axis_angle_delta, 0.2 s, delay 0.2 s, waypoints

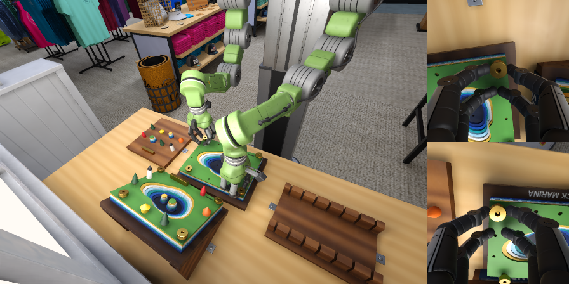R 453 -151 68, 0 0 -100, -16 99 0, 21, tips 18 -18 147, 18 19 147, -18 12 145, -18 -13 145. L 584 72 68, 0 0 -100, 99 -10 0, 19, tips 19 18 146, 18 -17 146, -18 -7 143, -18 7 143. Base. Camera 873 235 622, -55 -44 -71, -54 83 -10

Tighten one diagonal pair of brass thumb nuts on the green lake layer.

right position: -0.4 -1.3 0.0; rotation: 0.00 0.00 -1.00 52.2; gripper: 0.5; thumb: 0.0 0.5 -0.2; index: -0.1 -0.8 -0.2; middle: 0.0 -0.2 -0.1; ring: 0.0 0.2 -0.1
left position: -1.3 0.7 0.0; rotation: 0.00 -0.01 -1.00 48.5; gripper: 0.5; thumb: 0.0 -0.4 -0.1; index: 0.0 0.7 -0.2; middle: 0.0 -0.3 0.2; ring: 0.0 0.3 0.1
base: 0.0 0.0 0.0
